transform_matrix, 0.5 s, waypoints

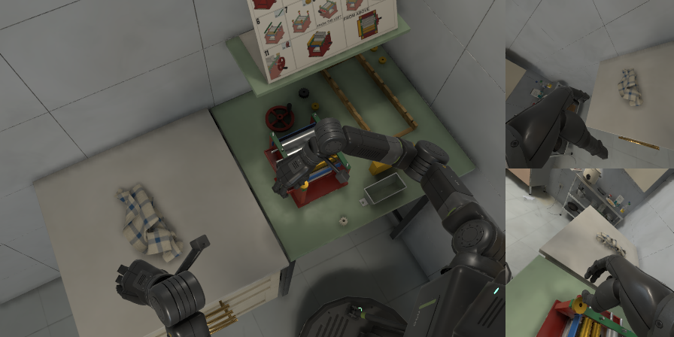R 462 -257 149, 0 0 -100, 60 80 0, 23, tips 15 33 122, 24 71 125, 6 71 125, -10 40 66, -22 39 59. L 596 153 387, 0 0 -100, -100 0 0, 96, tips 15 12 123, 21 -106 124, 4 -106 125, -13 -107 122, -28 -104 102. Base. Camera 310 200 1329, 22 -36 -91, -89 -45 -3
right matrix: -0.798 0.602 -0.002 0.462 0.602 0.798 0.004 -0.257 0.004 0.002 -1.000 0.149; gripper: 0.023; thumb: 0.015 0.033 0.122; index: 0.024 0.071 0.125; middle: 0.006 0.071 0.125; ring: -0.010 0.040 0.066; little: -0.022 0.039 0.059
left matrix: 0.000 -1.000 -0.002 0.596 -1.000 0.000 0.000 0.153 0.000 0.002 -1.000 0.387; gripper: 0.096; thumb: 0.015 0.012 0.123; index: 0.021 -0.106 0.124; middle: 0.004 -0.106 0.125; ring: -0.013 -0.107 0.122; little: -0.028 -0.104 0.102
base: 0.000 0.000 0.000

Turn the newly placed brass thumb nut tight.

right matrix: -0.798 0.602 -0.002 0.456 0.602 0.798 0.003 -0.274 0.003 0.001 -1.000 0.147; gripper: 0.039; thumb: 0.012 0.016 0.125; middle: 0.006 0.070 0.125; little: -0.021 0.039 0.059
left matrix: 0.000 -1.000 -0.001 0.596 -1.000 0.000 0.001 0.152 -0.001 0.001 -1.000 0.387
